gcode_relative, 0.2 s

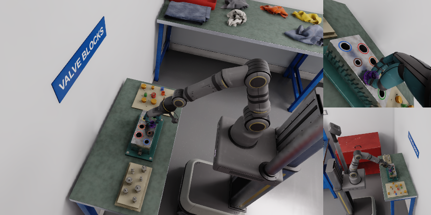R 508 76 107, 0 0 -100, 98 18 0, 17, tips 12 25 104, 20 54 105, 6 55 105. Base. Camera 391 686 1018, 8 -62 -78, -97 -24 9

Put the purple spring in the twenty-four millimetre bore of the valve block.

G91 G1 X-0.1 Y-0.2 Z-1.0 A0.0 B0.0 C0.0 S2.3
